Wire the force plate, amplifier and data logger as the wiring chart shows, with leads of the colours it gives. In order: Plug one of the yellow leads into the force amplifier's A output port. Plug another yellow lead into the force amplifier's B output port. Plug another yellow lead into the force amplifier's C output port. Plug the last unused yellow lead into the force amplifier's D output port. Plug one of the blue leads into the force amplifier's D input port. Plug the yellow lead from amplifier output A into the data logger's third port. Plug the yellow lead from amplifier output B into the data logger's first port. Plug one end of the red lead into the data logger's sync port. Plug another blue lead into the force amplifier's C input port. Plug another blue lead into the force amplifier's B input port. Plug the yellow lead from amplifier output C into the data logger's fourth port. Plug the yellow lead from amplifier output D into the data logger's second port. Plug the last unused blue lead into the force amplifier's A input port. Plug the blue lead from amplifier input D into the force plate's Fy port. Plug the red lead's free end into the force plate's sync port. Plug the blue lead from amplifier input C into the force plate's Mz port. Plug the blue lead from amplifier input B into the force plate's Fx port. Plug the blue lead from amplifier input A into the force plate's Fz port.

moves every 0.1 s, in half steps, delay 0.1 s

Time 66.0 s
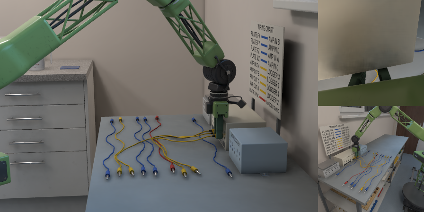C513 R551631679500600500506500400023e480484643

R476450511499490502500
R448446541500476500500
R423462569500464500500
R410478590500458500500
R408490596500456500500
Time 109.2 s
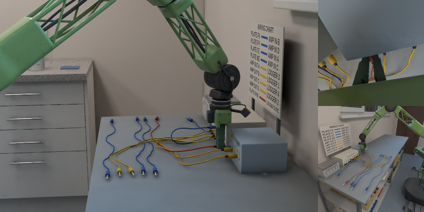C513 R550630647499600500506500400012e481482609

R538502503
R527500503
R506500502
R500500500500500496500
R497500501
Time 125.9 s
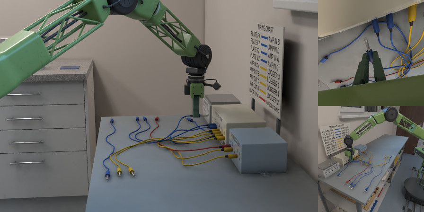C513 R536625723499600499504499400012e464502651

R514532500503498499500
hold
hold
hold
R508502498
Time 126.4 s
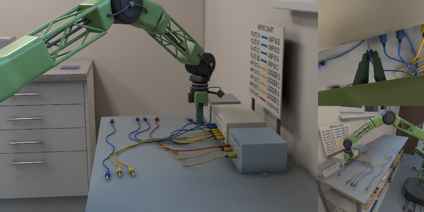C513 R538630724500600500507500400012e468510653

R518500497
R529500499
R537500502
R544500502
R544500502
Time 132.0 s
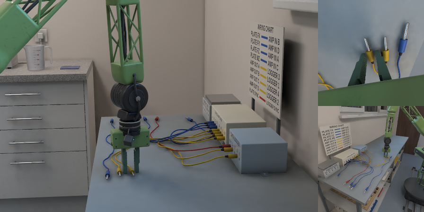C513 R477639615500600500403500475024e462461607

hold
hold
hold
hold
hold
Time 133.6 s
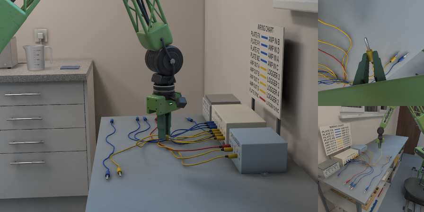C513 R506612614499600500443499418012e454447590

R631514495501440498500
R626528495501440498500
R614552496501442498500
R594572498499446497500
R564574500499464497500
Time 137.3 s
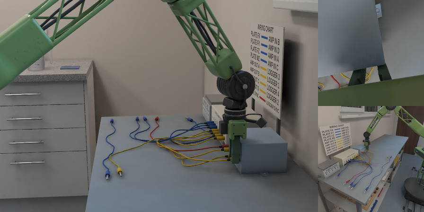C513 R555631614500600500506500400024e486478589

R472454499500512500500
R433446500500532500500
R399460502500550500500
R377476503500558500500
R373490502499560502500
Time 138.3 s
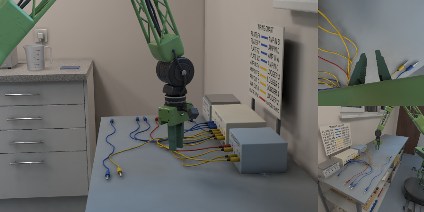C513 R508620614501600500435500424024e461453592

R373504502499560502500
R376516502499560502500
R383530501500558500500
R412538501500546500500
R444538502501532503500
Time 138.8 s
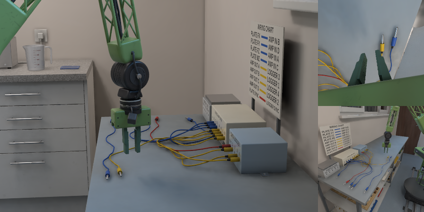C513 R475624615501600500405501470024e450448600

R476526501501518503500
R493510500
hold
hold
hold
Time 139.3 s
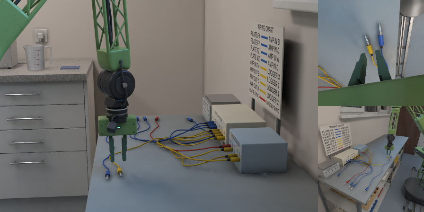C513 R467629615500600500401500485024e452452605

hold
R502516501500498500500
R502532501
R502538501500498500500
R500534500
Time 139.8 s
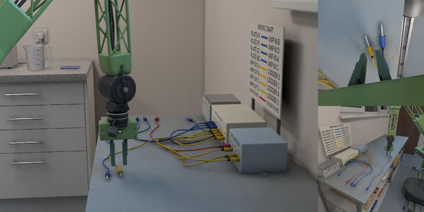C513 R468633615500600500401500484024e454454606

R500526500
R500522500
R500510500
hold
R500500500
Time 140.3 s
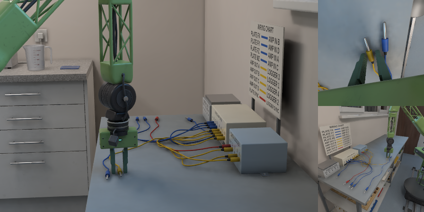C513 R468639615500600500401500484024e459460610

R500500500500498500476
hold
R500500500500500500500
hold
hold
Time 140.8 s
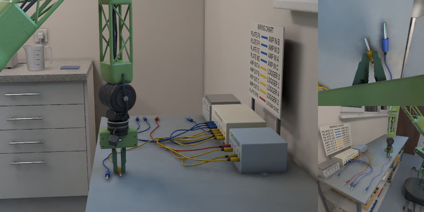C513 R468639615500600500401500483013e459460610

hold
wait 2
R498476499499496502500
R501446498499490502500
R509412501500474500500
R525396506501456498500
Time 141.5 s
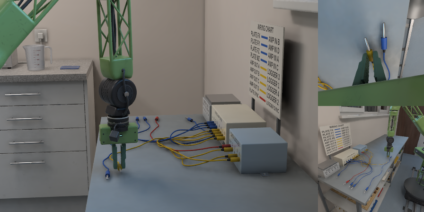C513 R468633615499600500402499480012e455455607

R555404511501448498500
R585428516500446500500
R611462523499444502500
R619486526500444500500
R623502526500446500500
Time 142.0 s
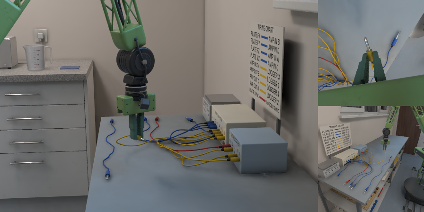C513 R485612619500600500421499438012e445443595

R624506524501446498500
R623506526501446498500
R624508524501446498500
R621516525501444498500
R618528523501444498500
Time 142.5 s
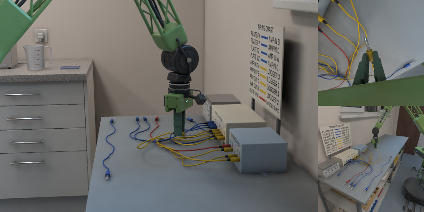C513 R518613626499600500461499408012e460454596

R604550519501446498500
R589572514501450498500
R558570509501468498500
R531556503499488497500
R512530500499498497500
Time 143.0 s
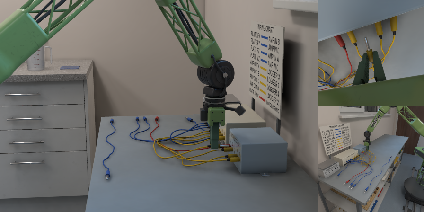C513 R543626630499600500505500400012e478473599

hold
R498502499
hold
hold
hold
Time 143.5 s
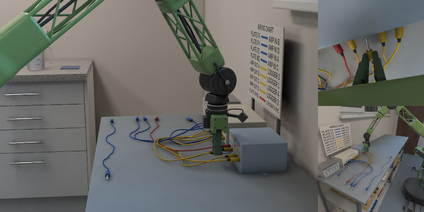C513 R544630630500600500506500400012e480476600

R509500501
R519500500
R529500499
R537500502
R543502504
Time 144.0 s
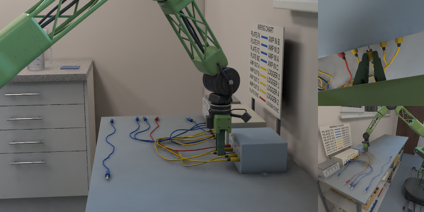C513 R547630630500600500506500400012e481477600

R546502503
R537502502501498498500
R524502503
R511500502
R502500501
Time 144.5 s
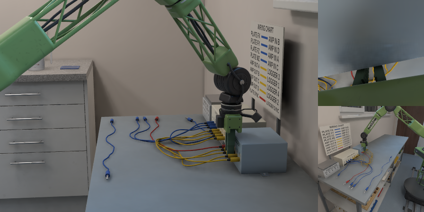C513 R554630630498600500506500400012e485481599

R501500503
hold
hold
R500500500500500500511
hold
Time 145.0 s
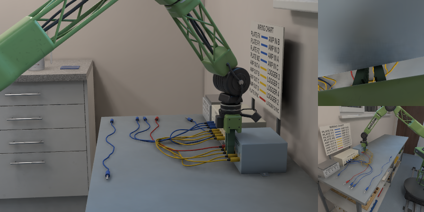C513 R554630630500600500507500400012e484481599

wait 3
R500500500
hold
hold
R491478499500504500500
R476456497500510500500
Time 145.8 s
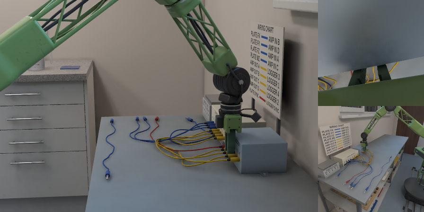C513 R554630631500600500507500400024e484481599

R440448490500528500500
R407460481500546500500
R386474475500554500500
R381488472500556500500
R378498472499556502500
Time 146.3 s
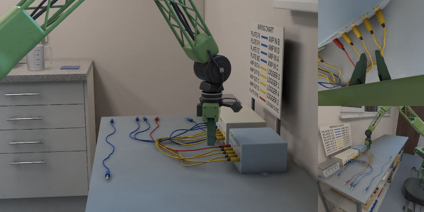C513 R536620627500600500477500403024e472466597

R378500472499556502500
R378498472499556502500
R378500472499556502500
R378500472499556502500
R378500472500556500500
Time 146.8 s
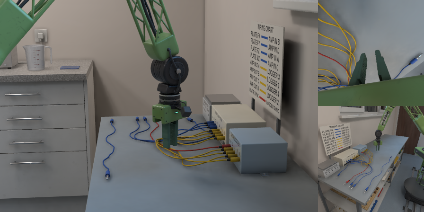C513 R504620619500600500431500427024e459453596

R378502472500556500500
R379504470501556503500
R384518474501554503500
R393532475499552502500
R421538483499542502500
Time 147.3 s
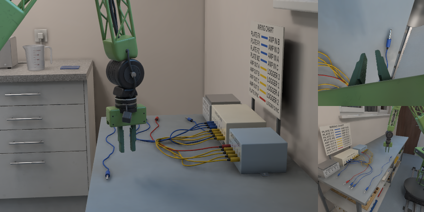C513 R471622612500600501404500471024e448446597

R450536489499528502500
R478522493500514500500
R494508498
hold
R502500501499500502500
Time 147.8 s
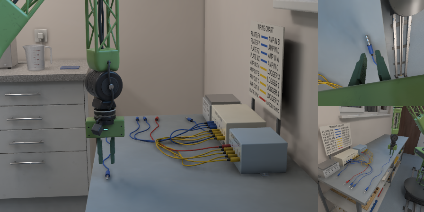C513 R459628609500600500400500493024e451450603

hold
R500500500
R500504500
R499518502
R501534503
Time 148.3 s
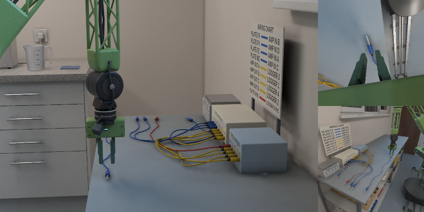C513 R459629609500600500400500493024e451450603

R501540503
R500534500
R500526500
R500522500
R500512500
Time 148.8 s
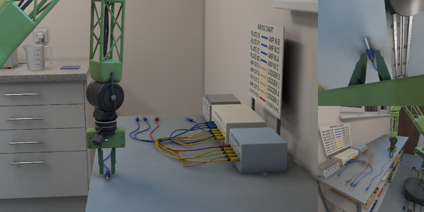C513 R459637609500600500400500493024e458459608

hold
R500500500500502500476
hold
hold
hold
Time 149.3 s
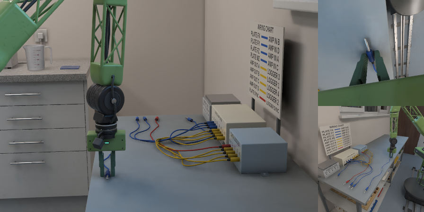C513 R459639609500600500400500494015e459460609

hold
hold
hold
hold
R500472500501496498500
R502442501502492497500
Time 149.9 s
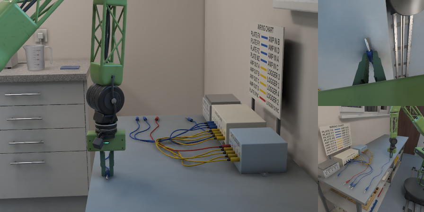C513 R459639609500600500400500494012e459460609

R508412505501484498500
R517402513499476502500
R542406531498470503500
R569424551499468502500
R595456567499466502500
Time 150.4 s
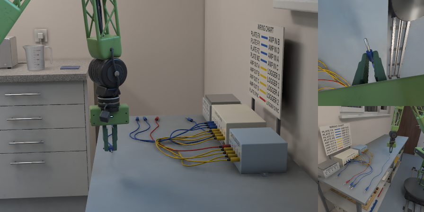C513 R464617612500600500403500477014e442442598

R605482574500466500500
R609498579501466498500
R609502579501466498500
R605502581501464498500
R602502586503464499500
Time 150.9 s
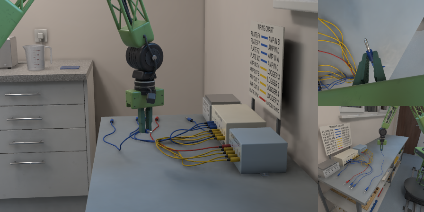C513 R491611632499600499415499448012e446446602

R595502593503466499500
R589502599501466498500
R579506607501466498500
R570504613501466498500
R560504619501466498500
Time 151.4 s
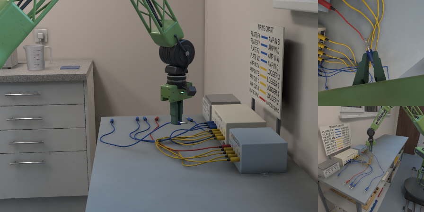C513 R515612657499600500436499423012e456460614

R549506624501466498500
R537506628501466498500
R526506630503466499500
R519506631503466499500
R515506633501466498500
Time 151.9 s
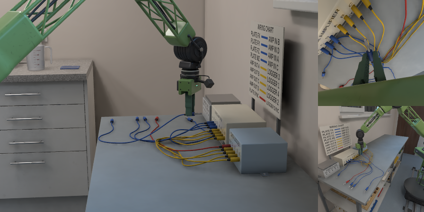C513 R527612690500600500463499407012e460476632

R515510633500466500500
R518518632500466500500
R525542613503466499500
R532570591503466499500
R535580558503476499500
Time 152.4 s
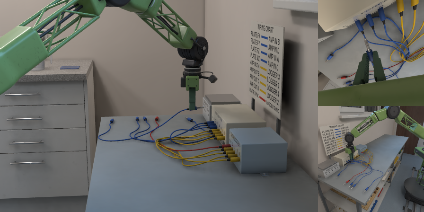C513 R532617724499600499494499400012e462499651

R527572524501488498500
R517540504501496498500
hold
R501504498
hold
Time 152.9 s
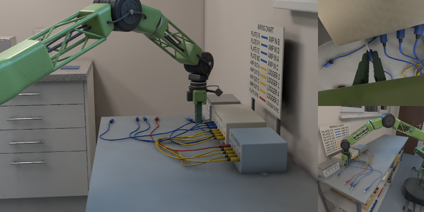C513 R538631732500600500506500400012e466516657

hold
hold
R503500499501500503500
R508500498500500507500
R508502498499500509500
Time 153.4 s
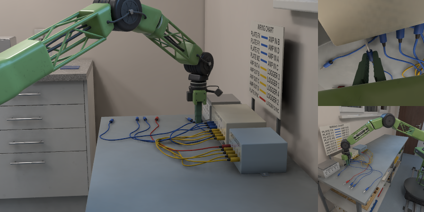C513 R538631732499600500506500400012e467516657

R508502498499500509500
R507500500
R512500500
R521500501
R532500502
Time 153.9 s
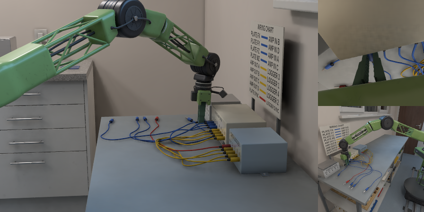C513 R540631732494600500506500400012e470521657

R546500503
R551500502
R547504504
R531504503
R511502502
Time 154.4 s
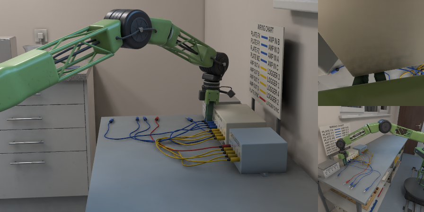C513 R548631732494600500506500400013e474529657

R499504502
hold
hold
hold
hold
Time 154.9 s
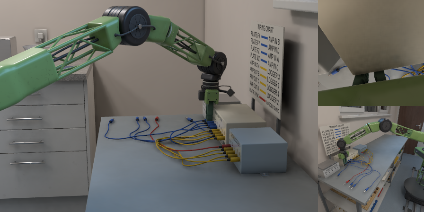C513 R548630732497600500506500400012e473527656

hold
hold
hold
hold
hold
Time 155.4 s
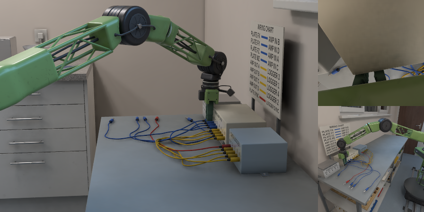C513 R548630732497600500506501400012e473526656

hold
hold
hold
hold
R501508498500500504511
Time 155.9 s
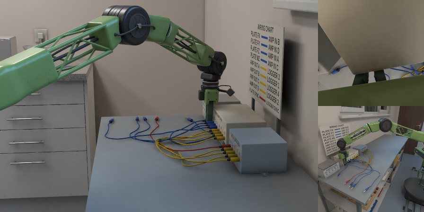C513 R548630732496600500506500400012e473527656

hold
R500506500498500506500
R500502500
hold
R498502499498500499500
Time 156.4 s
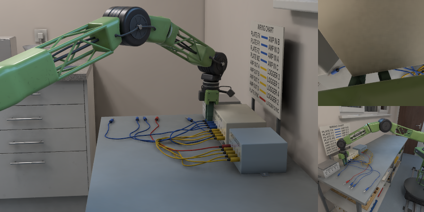C513 R548631732495600500506500400023e474527656

R496500500500500493490
R493498500501500491476
hold
hold
hold
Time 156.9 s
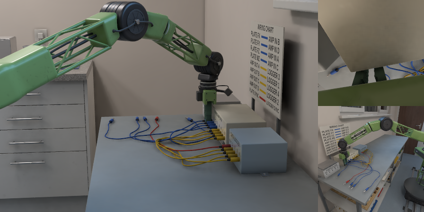C513 R547631732500600500507500400013e471523657

hold
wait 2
R506498499
R513498499
R519498500
R516500501
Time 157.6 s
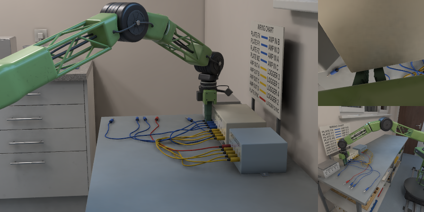C513 R548631732499600500507500400012e472524657

R509500501
R500500500
R500500500
hold
hold
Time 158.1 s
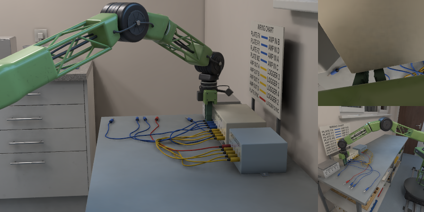C513 R548631732500600500507500400012e472524657

R501498498500500500511
hold
hold
R500500500
hold
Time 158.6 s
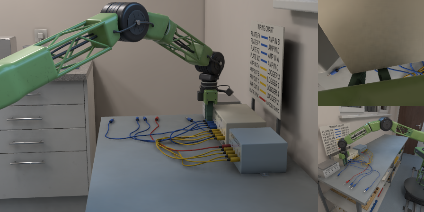C513 R548630732500600500507500400023e472524656

hold
R494484498
R486466496500496500500
R475450487500480500500
R467452477500462500500
R463460462500454500500
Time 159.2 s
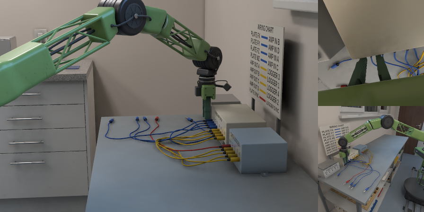C513 R545624731500600500513500401023e470517655

R461472454500454500500
R467484455500462500500
R475490465499470502500
R486496481497484501500
hold
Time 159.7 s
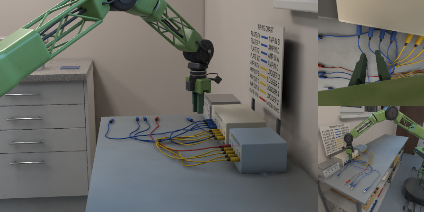C513 R536618720500600501548501412023e464499649

R497500501500500500500
hold
hold
R502500501 B501501500
B504507502
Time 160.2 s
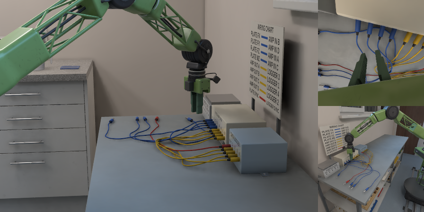C513 R535618720500600500550500413023e464498648

B511517505
B520528508
B526539511
B531546512
B535550514
